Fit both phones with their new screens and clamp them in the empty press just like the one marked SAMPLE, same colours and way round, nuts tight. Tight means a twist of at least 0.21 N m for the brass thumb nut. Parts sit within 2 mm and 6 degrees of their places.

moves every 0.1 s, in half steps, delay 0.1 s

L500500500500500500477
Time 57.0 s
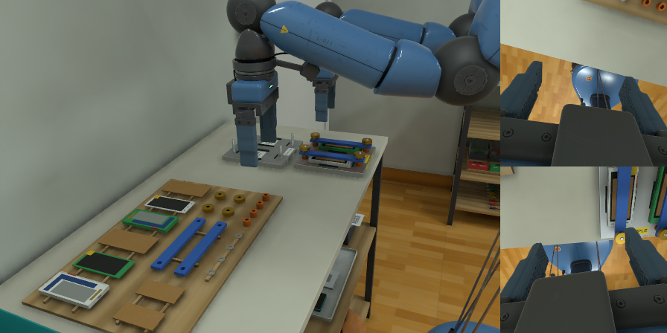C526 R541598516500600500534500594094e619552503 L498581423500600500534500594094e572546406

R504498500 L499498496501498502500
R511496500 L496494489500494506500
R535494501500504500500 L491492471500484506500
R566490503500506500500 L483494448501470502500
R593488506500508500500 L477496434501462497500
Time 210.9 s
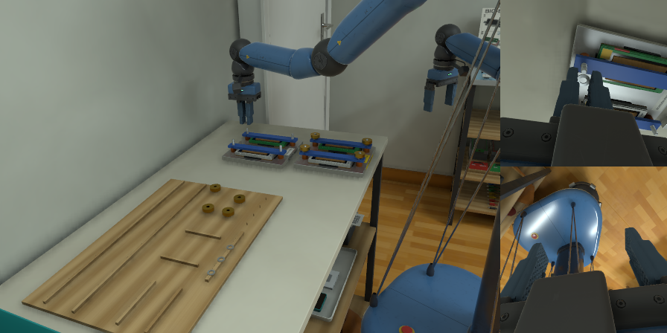C526 R650628601500600500587500550094e687585533 L488627587500600500592500460015e546565532

L500500500
hold
L500502500
L500510500
L500518500
L500518500
L500516500
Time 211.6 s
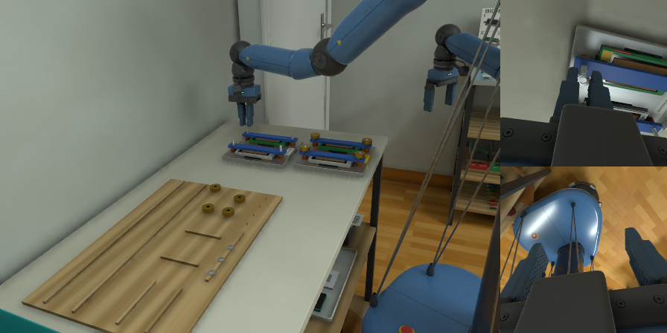C526 R650628601500600500587500550094e687585533 L488630587500600500592500460015e546565533

L500512500
L500510500
L500512500
L500518500
L500516500
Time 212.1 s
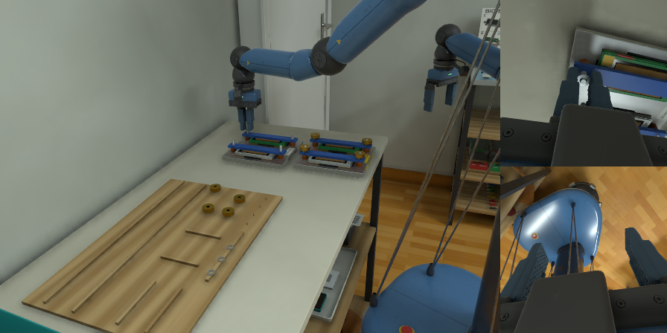C526 R650628601500600500587500550094e687585533 L488634587500600500592500460015e545565533

L500510500
hold
hold
L500500500500500500510
L500500500
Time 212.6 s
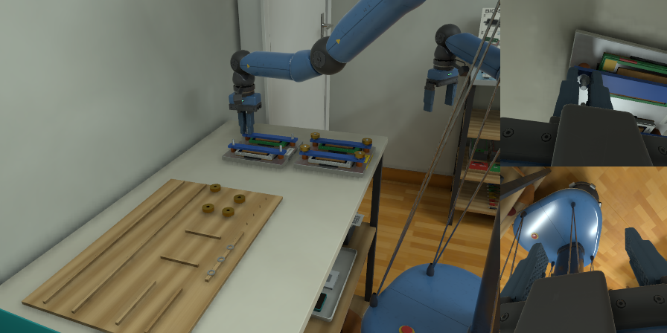C526 R650628601500600500587500550094e687585533 L488636587500600500592500460015e545564533

hold
hold
hold
hold
L502480499
L501462497500500500504
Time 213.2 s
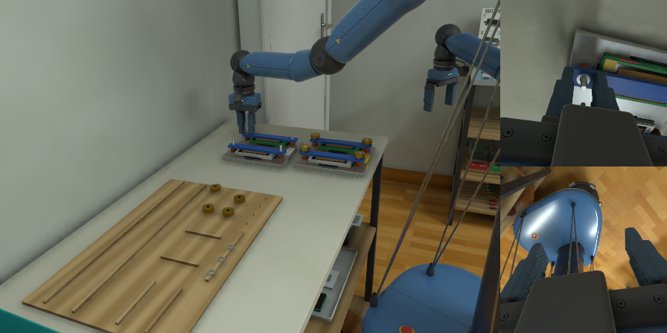C526 R650628601500600500587500550094e687585533 L488636587500600500592500460025e545564533

L499456487
L498460468
L496476437
L493492408
L492500385
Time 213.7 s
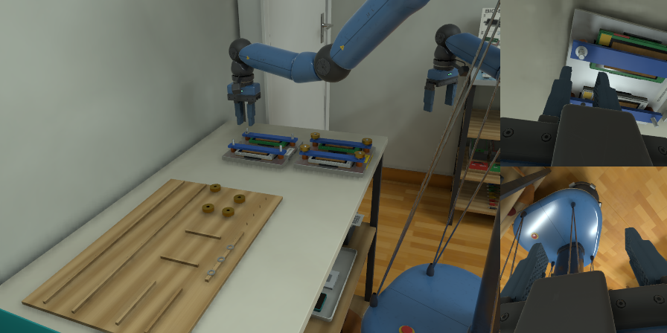C526 R650629601500600500587500550094e687585533 L487626580500600500592500460029e548570528

L491502370500500500500
L489502366
L489500366
L489500366
L492500367
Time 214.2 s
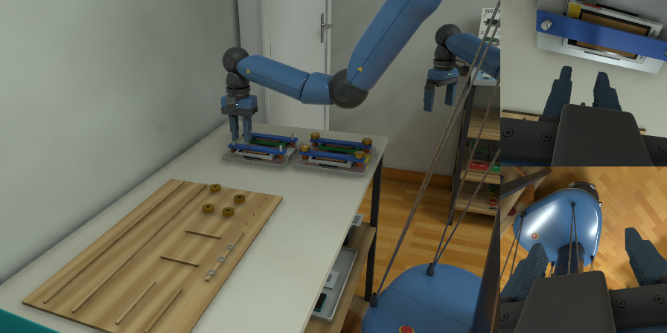C526 R650628601500600500587500550094e687585533 L484626545500600501592500460029e554581509

L492500367
L489502366
L489504366
L490508368
L490510368
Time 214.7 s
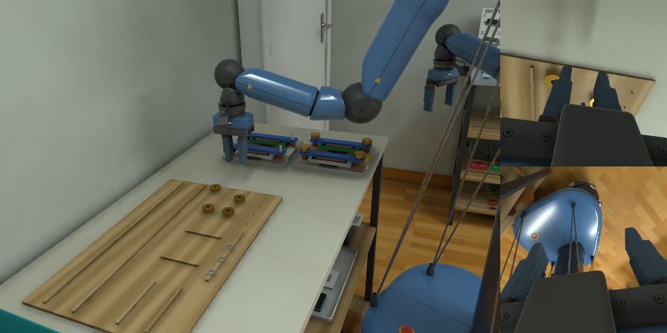C526 R650628601500600500587500550094e687585533 L481627508500600501592500460029e558585494

L489514366
L489516366
L489514366
L489514366
L488516369
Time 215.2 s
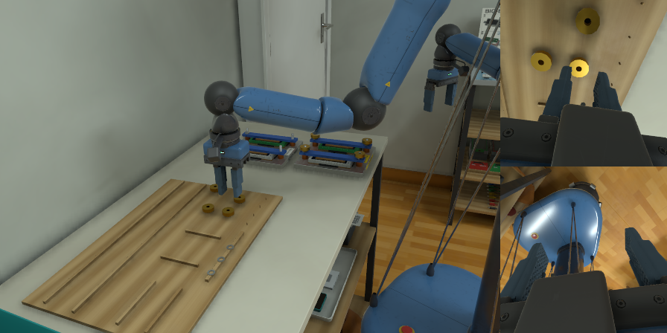C526 R650628601500600500587500550094e687585533 L478630472500600501592500460029e556584483

L488514369
L489514371
L491512387
L493510412
L493506445
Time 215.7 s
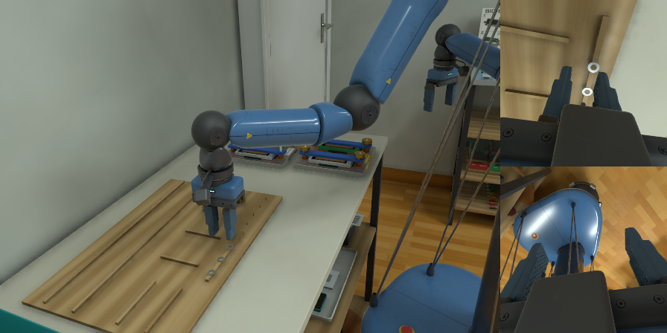C526 R650628601500600500587500550094e687585533 L476635437500600501592500460029e549578469

L496502474
L499498492
L499498498
hold
L500500500
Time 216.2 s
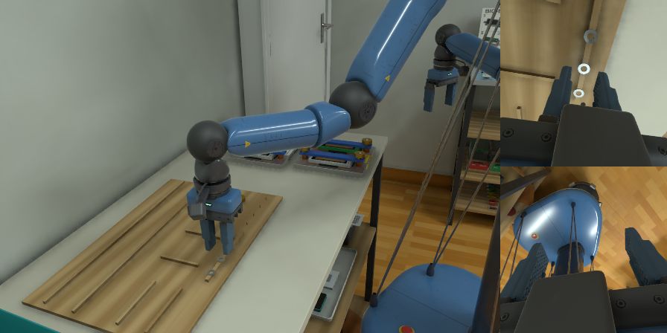C526 R650628601500600500587500550094e687585533 L475635429500600500592500460029e546576465

hold
L500504500
L500512500
L500524500
L500530500
L502526499
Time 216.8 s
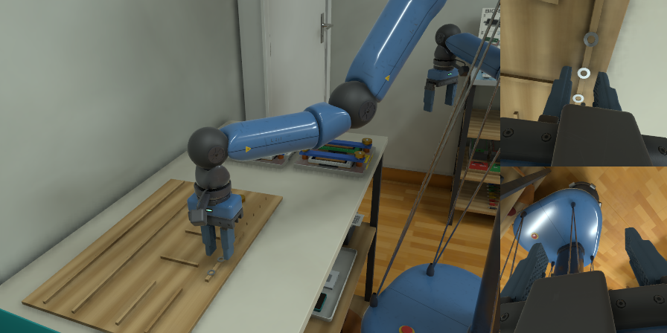C526 R650628601500600500587500550094e687585533 L475639429500600500592500460029e546576464

L500516500
L500506500
hold
L501500502500500500481
hold
hold
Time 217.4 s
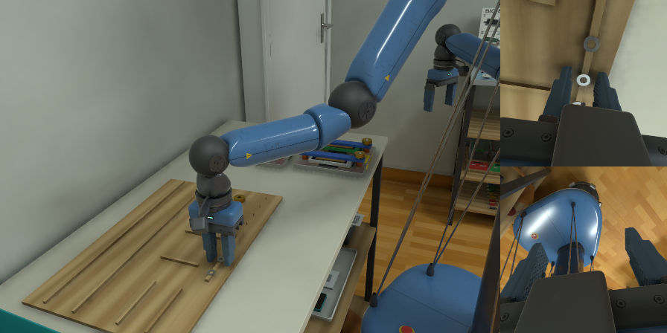C526 R650628601500600500587500550094e687585533 L475642429500600500592500460029e546575464

hold
hold
hold
hold
L502498499500500500494
hold
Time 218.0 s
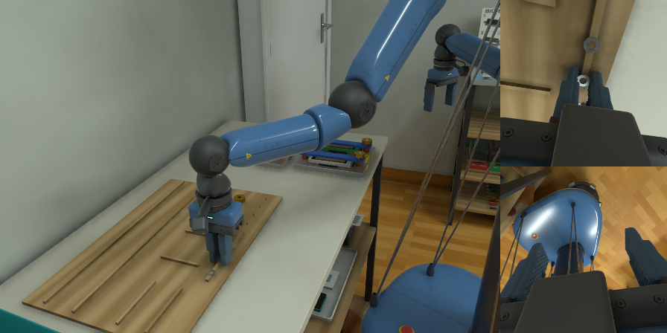C526 R650628601500600500587500550094e687585533 L475643429500600500592500460015e546575464

L500500500
hold
L500496500
L500482500
L502462506
L506436521
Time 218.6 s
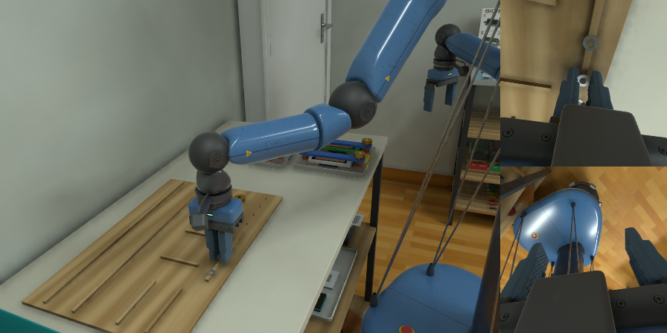C526 R649628601500600500587500550094e687585533 L475640429500600500592500460015e546576465

L515422542
L526442574
L535474602
L542494619
L543500627
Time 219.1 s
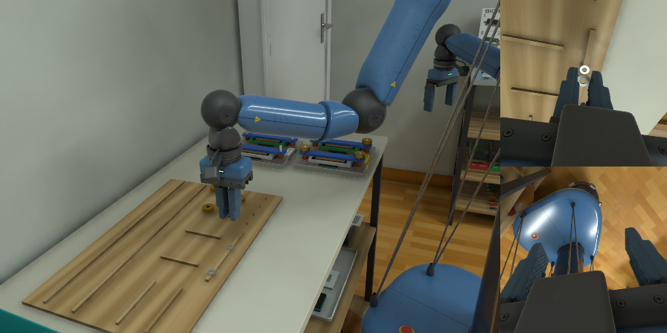C526 R650628601500600500587500550094e687585533 L481626447499600500592500460015e554582473

L544502631
L544502631
L544502631
L544502629
L544502629
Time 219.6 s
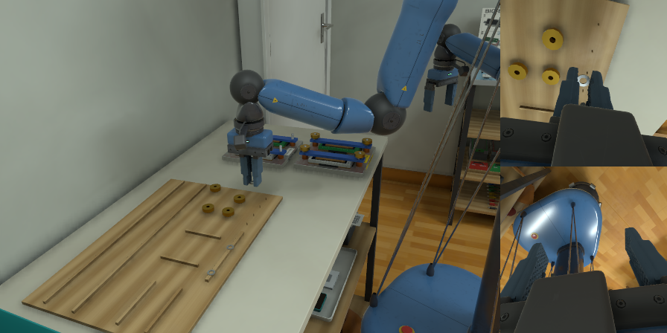C526 R650628601500600500587500550094e687585533 L493626483500600499592500460015e569589486

L544502629503500501500
L546502630
L546502630
L544504631
L544504629
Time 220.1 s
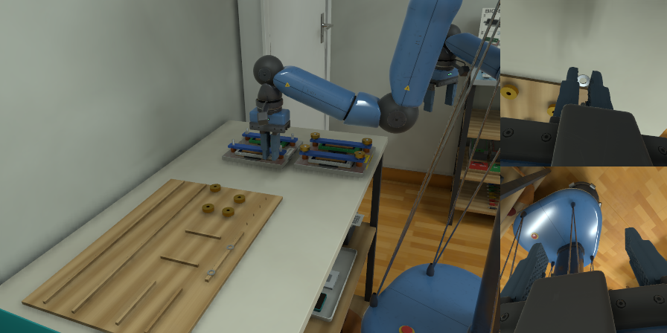C526 R650628601500600500587500550094e687585533 L506626518499600500592501460015e578591493

L544504629501500497500
L542504630
L542502632
L543502627
L538502610
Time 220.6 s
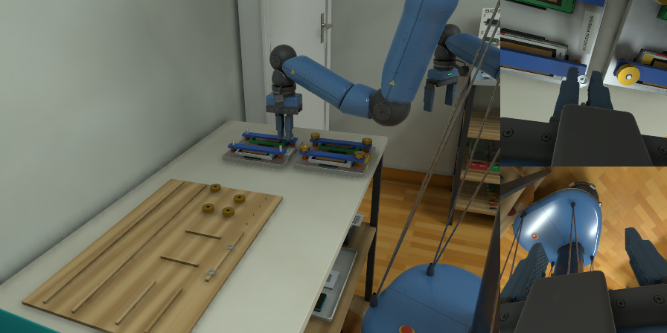C526 R650628601500600500587500550094e687585533 L518627552500600499592500460015e577590502

L532502589
L519502557
L509502529
hold
L501500502
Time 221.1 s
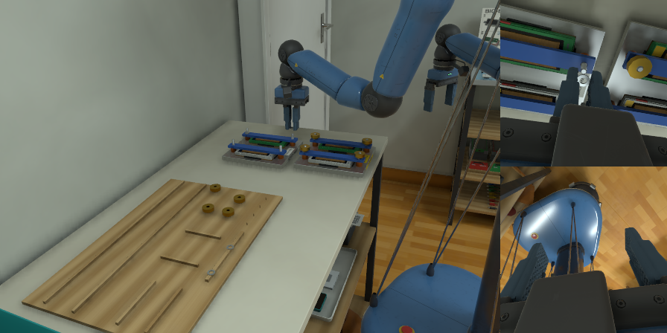C526 R650628601500600500587500550094e687585533 L524628569500600500592500460015e574588510

hold
hold
hold
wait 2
L500508500
L500518500
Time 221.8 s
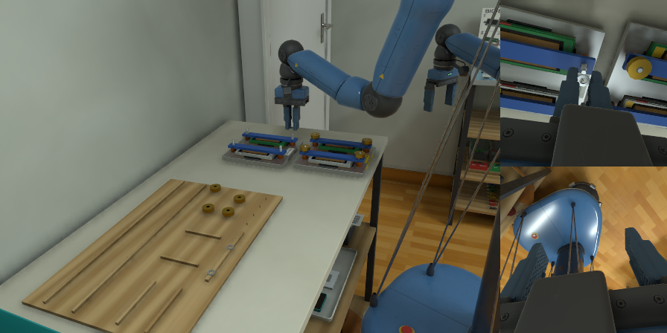C526 R650628601500600500587500550094e687585533 L524628569500600500592500460015e574588511

L500520500
L502516499
L500512500
L500510500
L500514500
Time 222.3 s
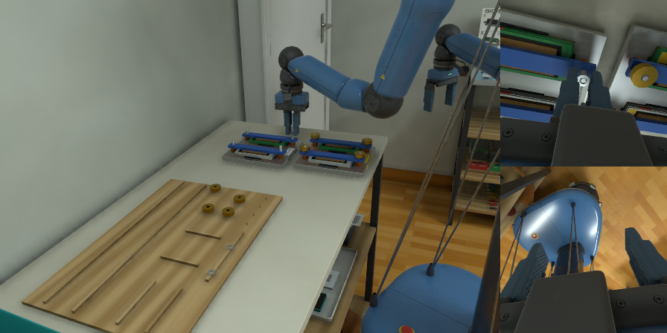C526 R650628601500600500587500550094e687585533 L524632569500600500592500460015e575588510

L500516500
L500514500
L500510500
hold
hold
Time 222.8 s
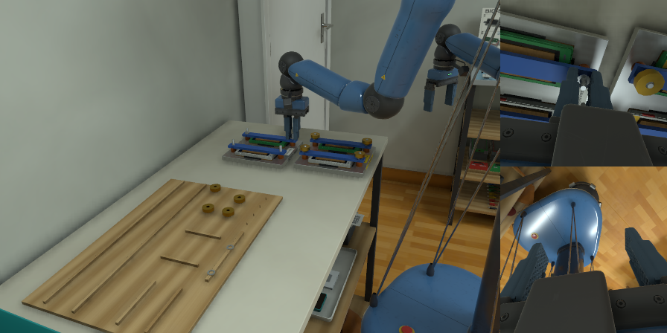C526 R650628601500600500587500550094e687585533 L524636569500600500592500460015e575588509

hold
L500498500500500500510
hold
hold
L500500500
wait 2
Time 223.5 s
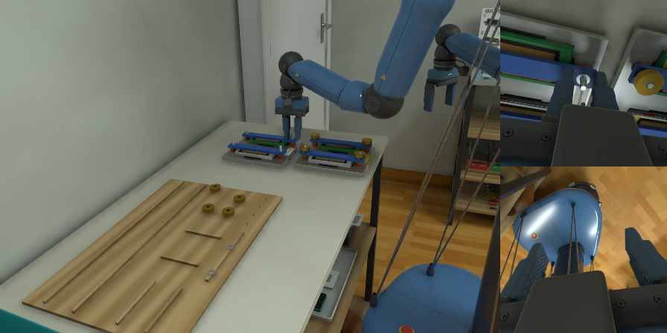C526 R650628601500600500587500550094e687585533 L524636569500600500592500460025e575588509

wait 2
L500480500
L499462498500500500504
L497456486
L492460469
L481476437
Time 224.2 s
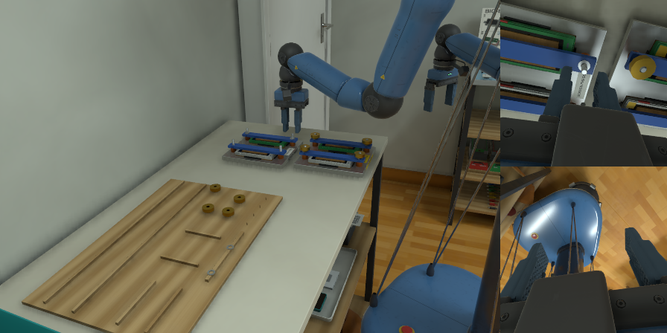C526 R650628601500600500587500550094e687585533 L523628567500600500592500460029e575588510

L469492407
L461500382
L456500369501500502500
L456500365
L456500365499500503500
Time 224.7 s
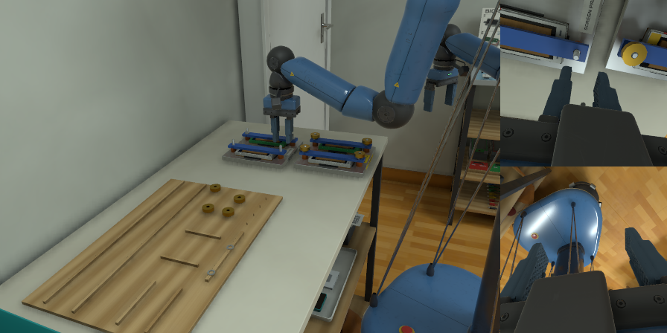C526 R650628601500600500587500550094e687585533 L513626538499600501592501460029e578591499

L453500363
L453502363
L455504363497500499500
L453508362497500497500
L453514362
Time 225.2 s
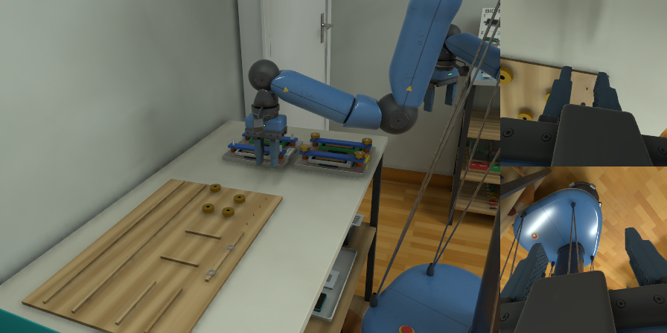C526 R650628601500600500587500550094e687585533 L501627501500600501592501460029e578591491

L453516363
L453518363
L453520362
L453520362
L455518367
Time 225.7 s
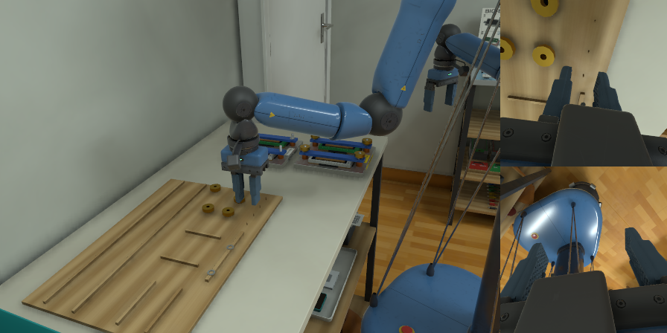C526 R650628601500600500587500550094e687585533 L488632464501600501592500460029e566588483

L460516385
L467512408
L479506442
L489502472
L496500491
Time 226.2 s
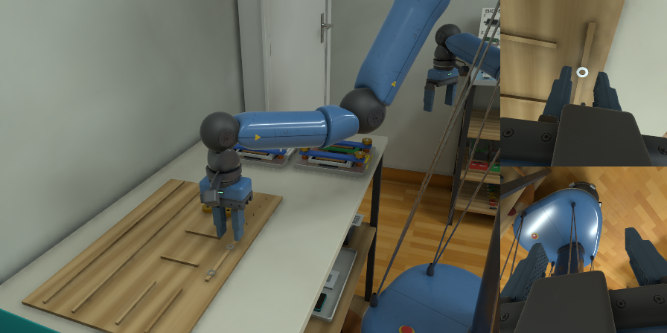C526 R649628601500600500587500550094e687585533 L480635439500600501592500460029e553581471

L499500498
hold
hold
L498506501
L498512501
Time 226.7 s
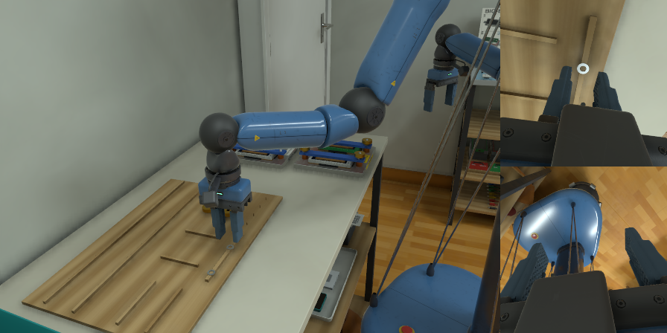C526 R650628601500600500587500550094e687585533 L479636439500600500592500460029e552581470

L500522500
L500532500
L500528500
L500516500
hold
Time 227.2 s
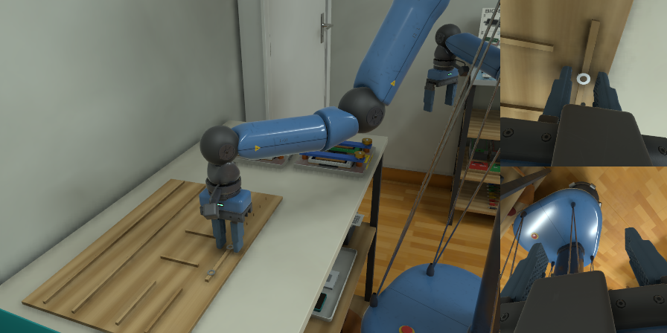C526 R650628601500600500587500550094e687585533 L479642439500600500592500460029e552581470

hold
L500498500500500500481
hold
hold
hold
hold
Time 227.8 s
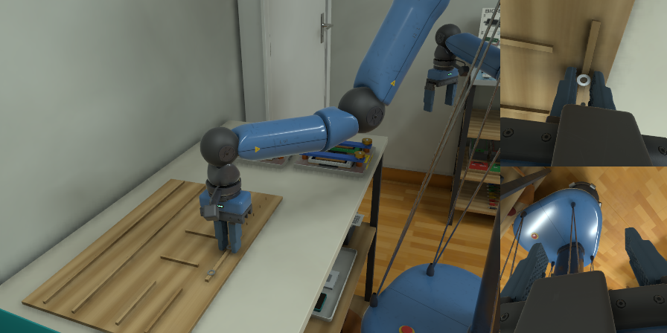C526 R650628601500600500587500550094e687585533 L479642439500600500592500460016e552581470

hold
L500500500500500500494
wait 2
L501482502
L500460506
L501436523
L500422548
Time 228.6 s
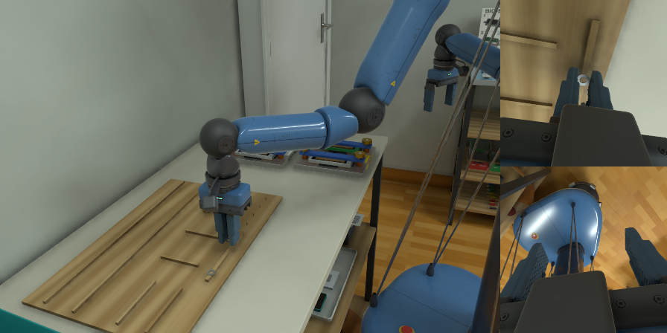C526 R649628601500600500587500550094e687585533 L479637440500600500592500460015e552581471

L499442582
L496474614
L496494633
L496500640
L497500642
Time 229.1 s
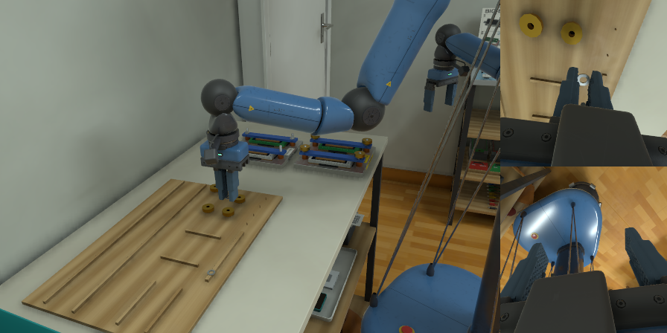C526 R650628601500600500587500550094e687585533 L479626468500600500592500460015e555584480

L497500642
L497500642
L497500642
L495500642
L495502642
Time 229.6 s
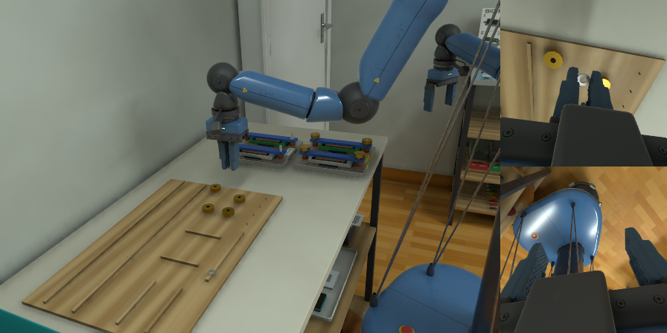C526 R650628601500600500587500550094e687585533 L478626506500600499592499460015e555584493

L496502644
L495502642
L497502642
L495502638
L496500618
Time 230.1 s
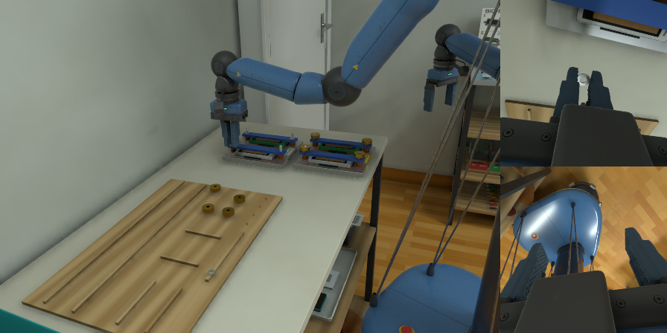C526 R650628601500600500587500550094e687585533 L477627546500600499592499460015e549578509

L496500597
L496500560
L499500529
hold
L500498500
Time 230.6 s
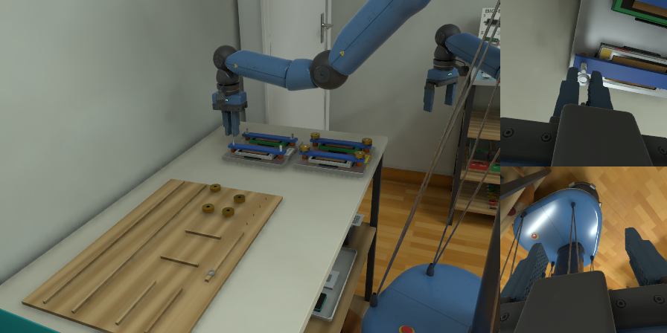C526 R650628601500600500587500550094e687585533 L477628564500600500592500460015e544571521

hold
hold
hold
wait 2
L500510500
L500518500
